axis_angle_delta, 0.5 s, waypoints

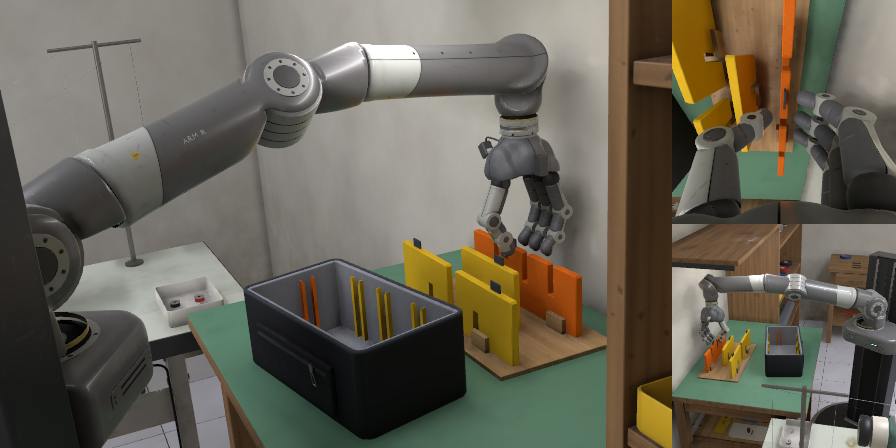R 565 -573 125, 0 0 -100, 50 -87 0, 29, tips 0 -28 176, 30 25 178, 0 25 178, -30 26 178. Base. Camera -679 -479 559, 94 16 -30, 14 -99 -10

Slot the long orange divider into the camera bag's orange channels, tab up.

position: 0.1 0.0 -1.8; rotation: -0.81 -0.59 -0.04 0.2; gripper: 2.9; thumb: 0.0 0.0 0.0; index: 0.0 0.0 0.0; middle: 0.0 0.0 0.0; ring: 0.0 0.0 0.0
base: 0.0 0.0 0.0
